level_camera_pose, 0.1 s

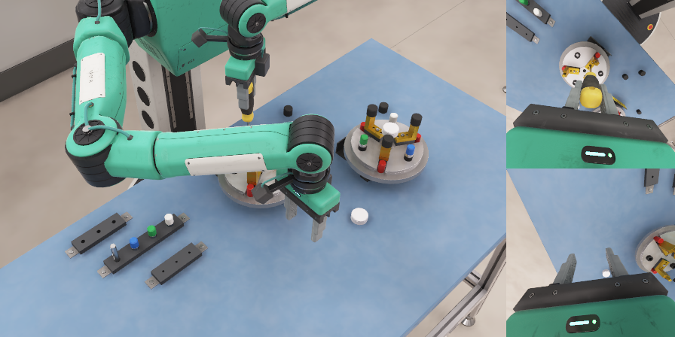R 88 893 660, 0 100 0, -66 0 75, 56. L -17 850 957, 1 100 1, 33 -2 94, 32. Base. Camera 1116, 0 75 66, 100 0 0
R522723415500600500434500575056 L496713489501600501533498594032 B500500500

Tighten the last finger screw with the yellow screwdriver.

L496714489500600501575499566000
